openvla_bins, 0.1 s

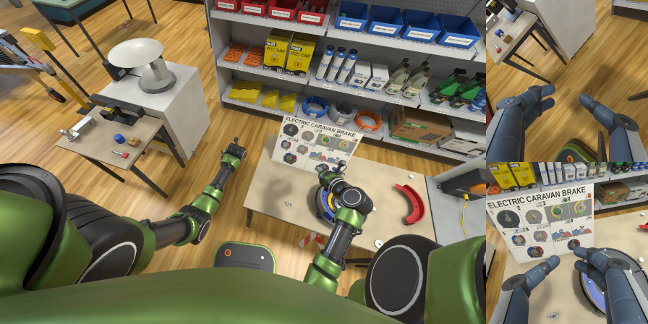R 373 34 769, 36 -27 89, 89 39 -24, 21, tips 0 -19 145, 12 19 147, -12 18 147. L -83 -45 1010, -50 0 86, 86 -7 50, 36, tips 0 27 145, 12 -26 146, -12 -26 146. Base. Camera 1791, 0 -50 -87

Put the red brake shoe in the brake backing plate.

127 128 128 128 128 128 43 128 128 128 128 128 128 128 128 128 127 128 128 128 128 128 74 128 128 128 128 128 128 128 128 128 128 126 128
